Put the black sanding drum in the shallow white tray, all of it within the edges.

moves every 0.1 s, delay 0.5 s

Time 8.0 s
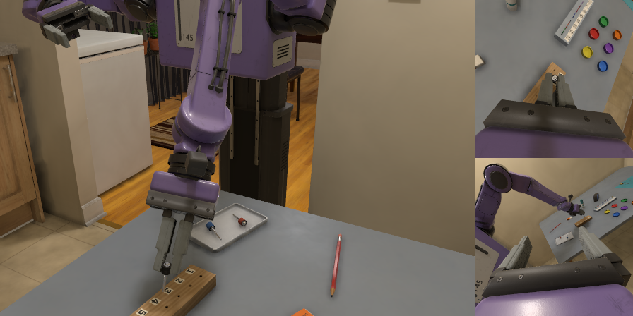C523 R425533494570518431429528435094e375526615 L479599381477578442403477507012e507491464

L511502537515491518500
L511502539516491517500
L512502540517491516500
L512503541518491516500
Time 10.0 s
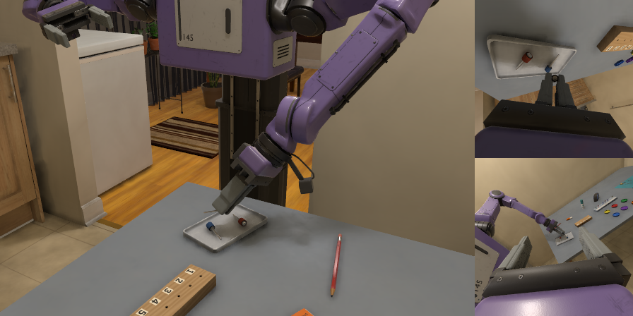C523 R425533494570518431429528435094e375526615 L496606435436577493462460416012e587506461

L500509500513495498500
L500509500508497499500
L500509500
hold
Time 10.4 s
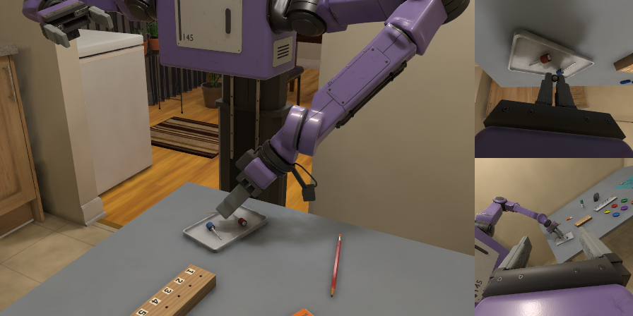C523 R425533494570518431429528435094e375526615 L497609437436577505470481406012e590512461

hold
L500501500
hold
hold
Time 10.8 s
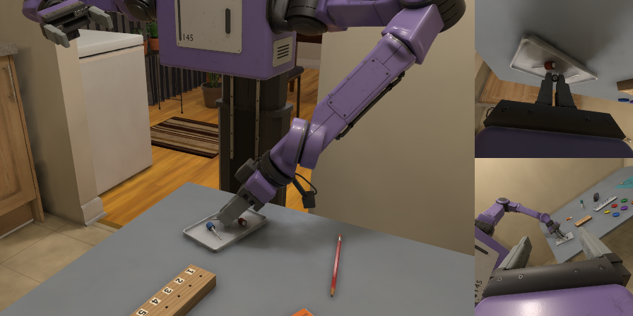C523 R425534493570518431429528435094e375526615 L497613438437576515476499403012e587516458

L500500500500500500510
L500500500500500500508
hold
hold
L500499500
